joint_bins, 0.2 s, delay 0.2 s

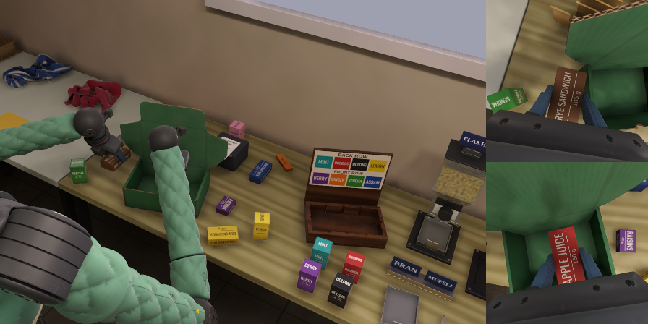R joints 24 18 -26 111 19 -100 24, 776 -143 131, 42 6 -91, 14 -99 0, 45. L joints 46 32 -58 109 -144 88 51, 777 75 128, 42 -7 -91, -15 -99 0, 51. Torso joints 749. Base. Camera -295 -667 1143, 75 21 -63, 31 -95 5

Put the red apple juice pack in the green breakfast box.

127 128 127 124 127 132 127 93 128 128 128 128 128 128 128 111 128 128 128 128
